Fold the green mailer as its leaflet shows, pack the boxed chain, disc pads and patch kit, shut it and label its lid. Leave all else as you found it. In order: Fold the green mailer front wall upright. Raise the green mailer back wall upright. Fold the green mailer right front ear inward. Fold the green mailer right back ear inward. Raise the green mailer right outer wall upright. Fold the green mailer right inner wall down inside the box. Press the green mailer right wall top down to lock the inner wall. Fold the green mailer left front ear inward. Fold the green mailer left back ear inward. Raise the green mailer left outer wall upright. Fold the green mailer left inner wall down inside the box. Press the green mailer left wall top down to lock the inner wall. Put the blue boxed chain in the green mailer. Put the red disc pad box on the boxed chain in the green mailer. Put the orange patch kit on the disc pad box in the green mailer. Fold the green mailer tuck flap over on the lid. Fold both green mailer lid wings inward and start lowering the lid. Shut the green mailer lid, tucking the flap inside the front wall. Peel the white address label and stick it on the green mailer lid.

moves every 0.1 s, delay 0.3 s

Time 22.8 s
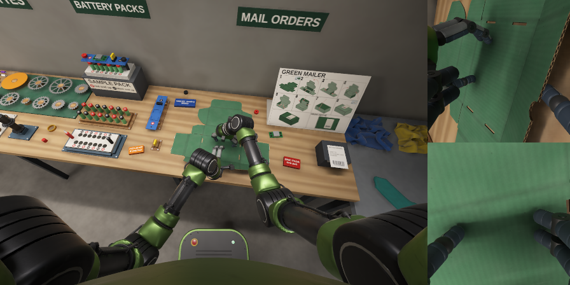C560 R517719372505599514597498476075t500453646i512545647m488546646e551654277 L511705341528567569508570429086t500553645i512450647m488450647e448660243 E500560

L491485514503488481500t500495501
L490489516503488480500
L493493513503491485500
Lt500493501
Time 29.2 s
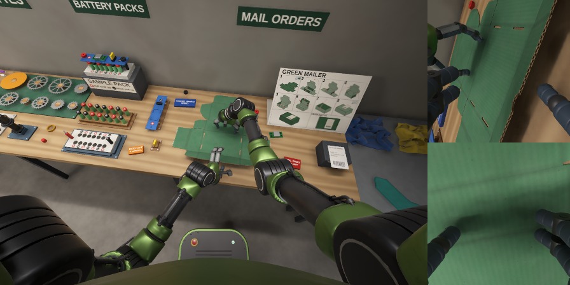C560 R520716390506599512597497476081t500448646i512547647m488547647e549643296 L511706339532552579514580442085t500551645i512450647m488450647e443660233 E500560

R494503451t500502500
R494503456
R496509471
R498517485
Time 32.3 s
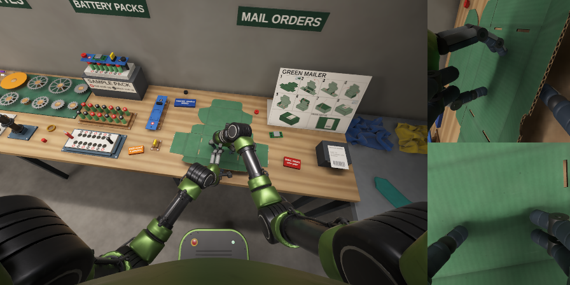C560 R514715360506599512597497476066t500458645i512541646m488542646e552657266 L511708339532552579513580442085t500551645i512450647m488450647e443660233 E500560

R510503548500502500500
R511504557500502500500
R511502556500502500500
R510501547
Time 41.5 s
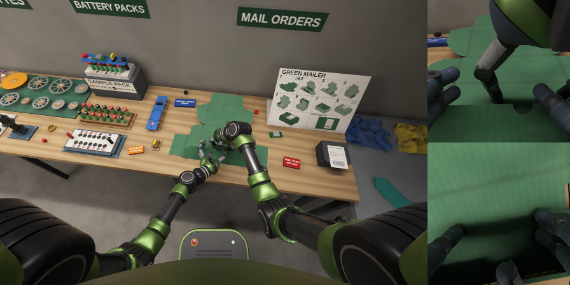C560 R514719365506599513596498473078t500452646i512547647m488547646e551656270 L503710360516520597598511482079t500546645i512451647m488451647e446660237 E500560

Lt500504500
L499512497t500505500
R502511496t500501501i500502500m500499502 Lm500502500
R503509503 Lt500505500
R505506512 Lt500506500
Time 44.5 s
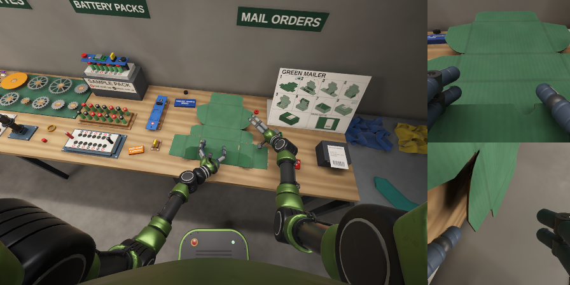C560 R555706394440508579452417472081t500450645i512549647m488549647e564658265 L502712361516521597598510482081t500550646i512451647m488452647e447660239 E500560

R466495503
R478485498499501501500
R491476489501497500500
R499472480505489500500
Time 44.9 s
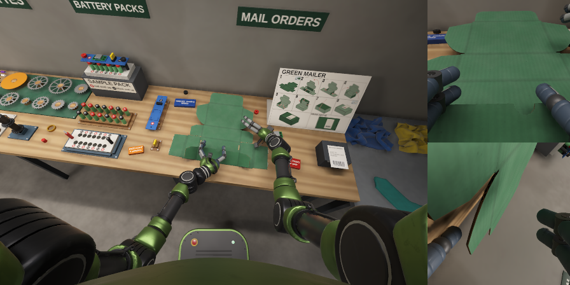C560 R547709397435510575446424463081t500450645i512549647m488549647e563656270 L502712361515521597598510482082t500550646i512451647m488451647e447660238 E500560

R502472473509480499500 Lm500499499
R504472470513475499500
R502473464515470495500
R500475456517467487500
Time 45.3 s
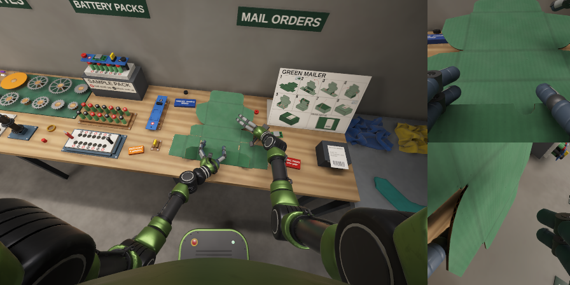C560 R541703394432509573448424461082t500450645i512549647m488549647e561658265 L502712360515521597598510482082t500550646i512451647m488451647e447660238 E500560

R496481447518467477500t500501501
R493489440518469469500
R490499441515476466500t500503501
R488506447512484466500
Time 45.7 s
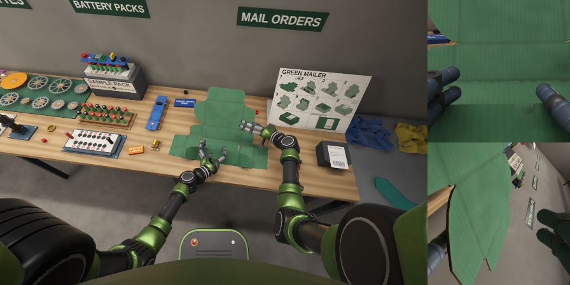C560 R541693381411505546462436433083t500449645i512549647m488549647e564658262 L502712360515521597598510482082t500550645i512451647m488451646e447660238 E500560

R487513454509493468500t500504500
R486517460508500468500t500504500
R488516467507503473500t500504500 Lm500499500
R491511476506503481500
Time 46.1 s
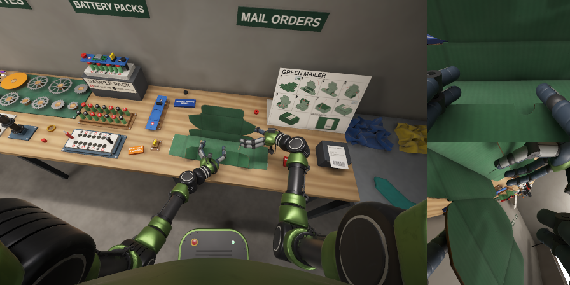C560 R539692360409535521467466412083t500448646i512549647m488549647e561660250 L502712360516521597598510482082t500550645i512451647m488451646e447660238 E500560

R498502494501501496500
R505493514497498512500
R511486534492498527500
R515482546490499536500
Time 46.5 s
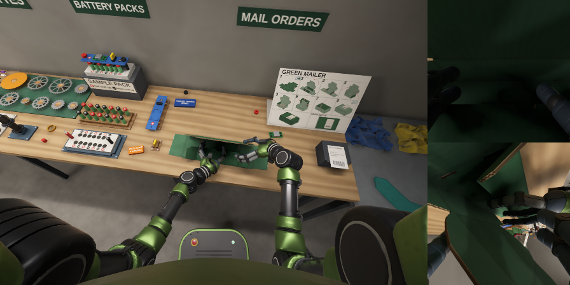C560 R535698348426561527458488410082t500450646i512549647m488549647e557660232 L502712361516521597598510482082t500550645i512451647m488451646e447660239 E500560

R516484552489505539500
R515490553488512537500
R511499551487519532500t500500499
R509506549487524527500 Lt500504499
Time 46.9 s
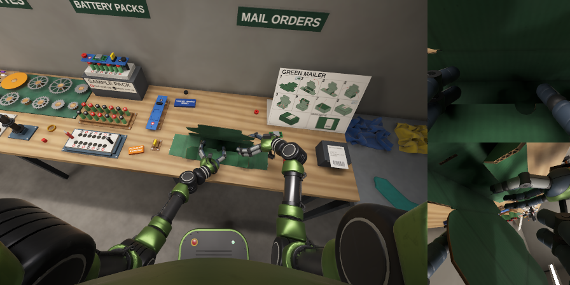C560 R537694357412543522464471411080t500452646i512549647m488549647e560660246 L502712361515521597598511482083t500551645i512451647m488451646e447660239 E500560

R513510539489522520500t500499500
R523509525492517512500
R533506512495510507500t500499501 Lt500503500
R539502505498506504500t500499500
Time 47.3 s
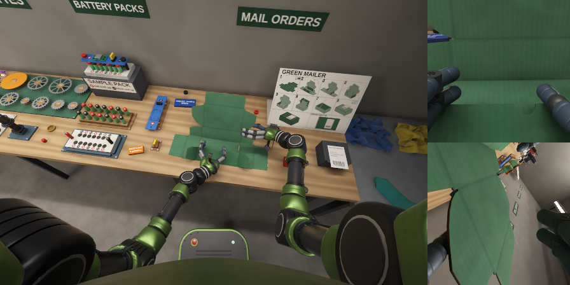C560 R541692376407508536466443425080t500452645i512549647m488549647e564658262 L502713360515521597598511482082t500550645i512451647m488451647e447660238 E500560

R532503499497504498500
R518507493493504490500
R502507487486505482500
R491504482480508478500
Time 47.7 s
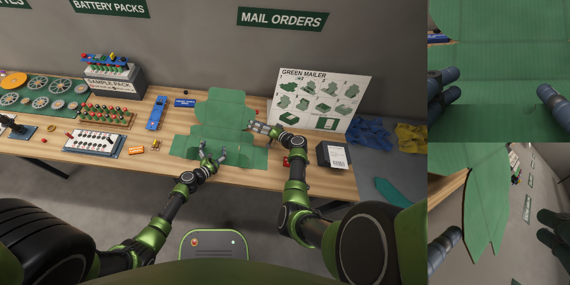C560 R552694384413500550463433435081t500451646i512549647m488549647e567657267 L502713360515521597598511482082t500550645i512451647m488451647e447660238 E500560

R486500480477511475500
R485500478476513472500
R484503478477513466500
R483506477478513460500
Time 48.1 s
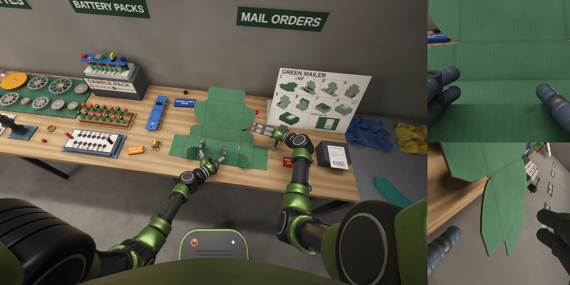C560 R555697380418522553448433448082t500450645i512549647m488549647e564658260 L502713360515521597598511482082t500550645i512451647m488451647e447660238 E500560

R475516478474515458500
R464529481469520458500
R460533484470522464500 Lm500500501
R463527486475521471500
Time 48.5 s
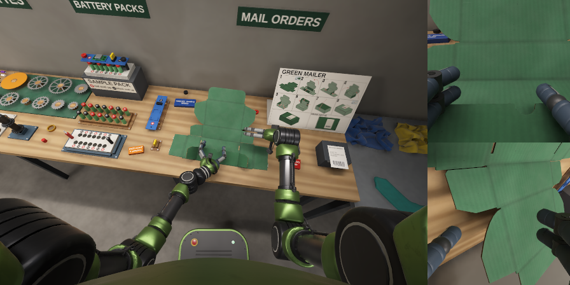C560 R550699372445566551417449476082t500450645i512549647m488549647e560660254 L502713360515521597598511482082t500550645i512451647m488451647e447660238 E500560

R476523489485514482500 Lt500503500
R490526494
R499528497498501499500
R502526499 Lt500497500i500503500m500500499
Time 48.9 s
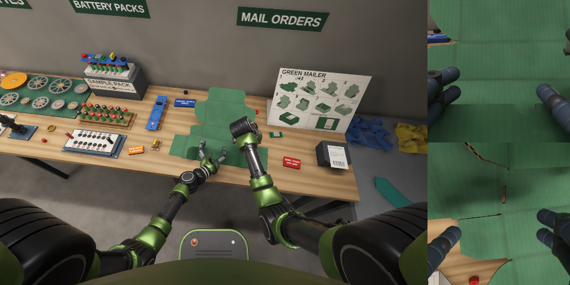C560 R539710365493595531401489510082t500450645i512549647m488549647e551657268 L502713360515521597598511482083t500550645i512451647m488451647e447660238 E500560

R501518500 Lt500492500i500506500m500504499
R501512499 Lt500487499i500510500m500508499
Lt500491500i500506500
Lt500496500i500501500m500504500
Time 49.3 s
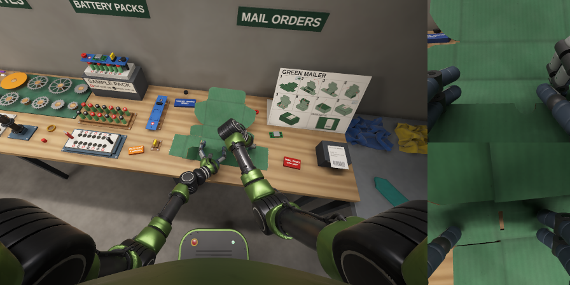C560 R536719364501597526401497516082t500450645i512549646m488549647e548655272 L502713360515521597598511482082t500550646i512451647m488451647e447660238 E500560

Rt500500501 Lt500501500i500497500m500502500
Lt500503500i500496500m500500501
Li500496500
Ri500499502 L500498494t500502500
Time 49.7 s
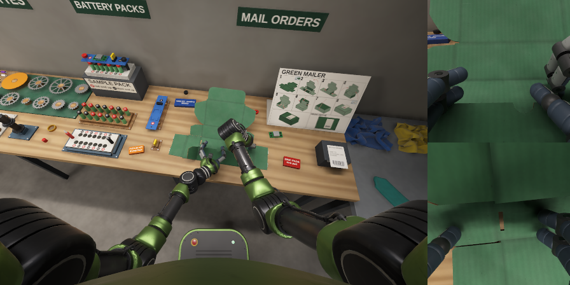C560 R536719365501597526401497516082t500450645i512549646m488549647e548655274 L503713361515520597598511482070t500543646i512459647m488454646e447660240 E500560

L500488490500501501500t500504500i500496500m500498500
L497479484t500505500i500495500m500497499
Rt500501501i500500502 L492474477499501501500t500505500m500496499
L483472476497502502500t500505500
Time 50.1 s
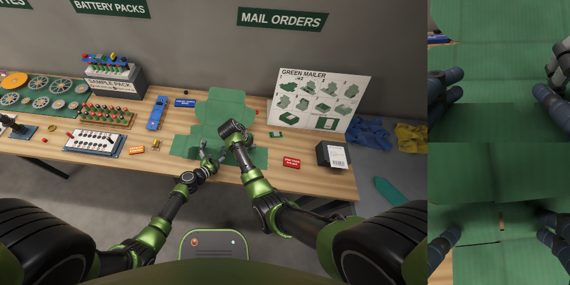C560 R536719365501597526401497516082t500450645i512549646m488549647e548655274 L503712361515521597598511482075t500546646i512455647m488453647e447660239 E500560

L474472479495502503500t500504500
Rt500501501 L472477492491500500500t500502500
L478485507486496494500t500500499
L481491522478489486500t500499500
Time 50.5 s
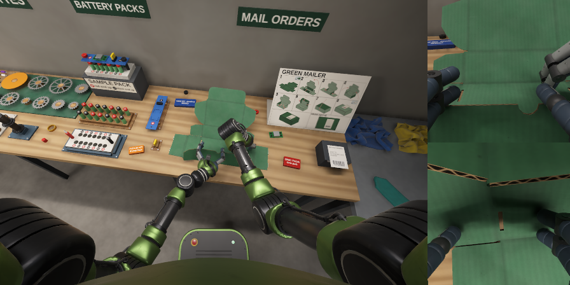C560 R537719365501597526401497516082t500450645i512549646m488549647e548655274 L500704354516522596598512481084t500551646i512450647m488450646e443659229 E500560

L480493532469483479500
L476496537461478474500
Rt500501501 L474500540456475469500
L473503540453473467500
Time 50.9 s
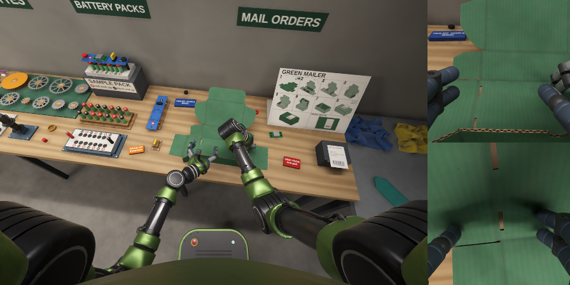C560 R537719365501597526401497516082t500450646i512549647m488549647e548655274 L491698354514536592599502484085t500552645i512450647m488450646e444658225 E500560

L471504540452473465500
L470505539451472464500
L469506541451470463500
Rt500502500i500499501m500499500 L471506541453470465500
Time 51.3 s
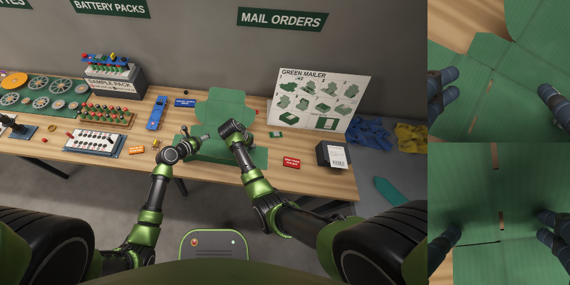C560 R537719365501597526401497516082t500450646i512549647m488549647e548655274 L481698367511573567592467520085t500552646i512450647m488450646e448660241 E500560

Rt500505500i500496500m500497500 L475504538458473470500
Rt500509500i500493500m500494500 L484505531467478477500
Ri500494500 L497511519477483486500
Rt500506500i500495501m500498500 L511521508486488495500
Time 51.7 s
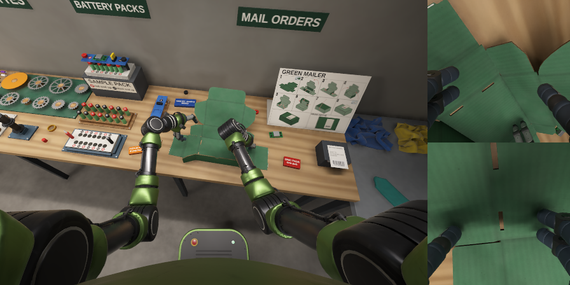C560 R537719365501597525401497516082t500450646i512549647m488549647e548655273 L470701380534591524557460571085t500552646i512450647m488450646e447657268 E500560

Rt500505500i500496501m500501500 L524531499493490504500
Rt500504500i500497501 L529534495496492506500
Rt500503501m500502500 L525528495496495502500
Rt500502501i500498501m500502500 L518517496492497493500
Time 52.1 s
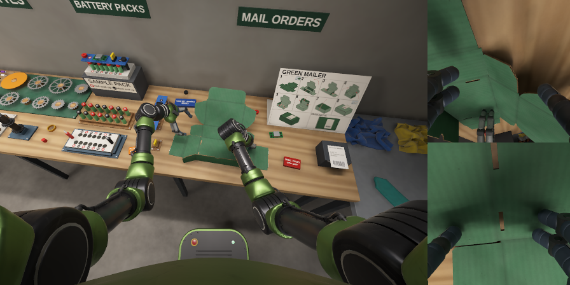C560 R537719365502597525401497516079t500450645i512549645m488544647e549655273 L468705387551586504531477592085t500552646i512450647m488450646e444650284 E500560

Rm500502500 L514508496485498481500
L512502496480499473500
Rt500501501 L511500498480500473500
Rm500501500 L509499499482500477500
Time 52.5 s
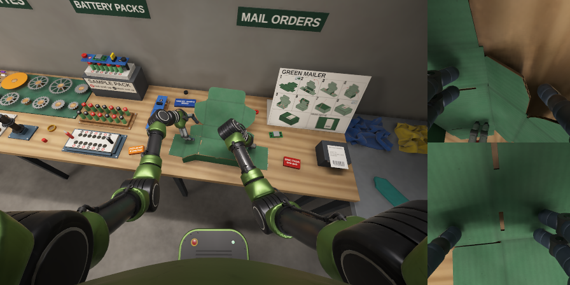C560 R536719365501597525401497516080t500450645i512550645m488546647e548655274 L476715386550587501524485596085t500552646i512450647m488450646e447650285 E500560

L509499493493500482500
L509499482509500486500
Ri500499502 L509500472520499489500
L508497468521498493500
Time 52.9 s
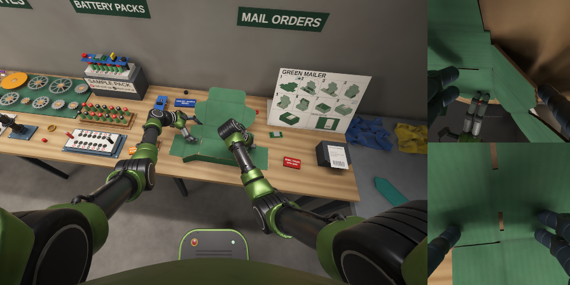C560 R537719365501597525401497516081t500449645i512549645m488547647e548655273 L481715385574565484521500598085t500552646i512450647m488450646e444641299 E500560

L506497470516498496500
L504499475510498498500
Rm500501500 L503504484506498499500
L502511493502499500500
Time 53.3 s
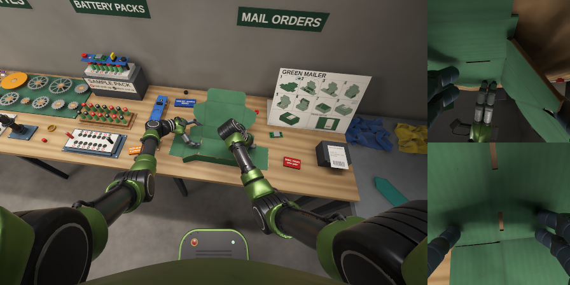C560 R537719365501597525401497516081t500449645i512549646m488547647e548655273 L484714377583555494519482596086t500553646i512450647m488450646e444649286 E500560

L501514499t500498500
hold
hold
Lt500498500i500499501
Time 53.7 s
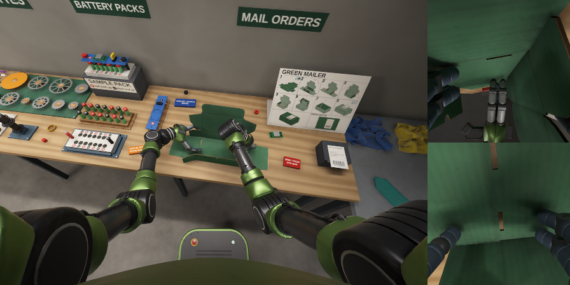C560 R537719365501597525401497516081t500449645i512549646m488548647e548655274 L485714371584554501516472595086t500553646i512450646m488450646e445654276 E500560

hold
Lt500497500i500498501
R501504500i500499501
R501490502500500500500t500500501i500500501m500501500
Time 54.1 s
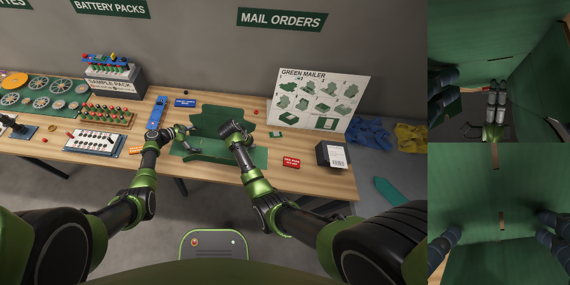C560 R536719366501597526401497516081t500450645i512549646m488548647e548655274 L484715372584554500516475595085t500552645i512450646m488450646e444653279 E500560

R500477497500500502500t500498500i500501500m500502499 Li500498502
R499468486500499506500i500501500m500503500
R498465467499497511500m500502500
R498461449498494515500
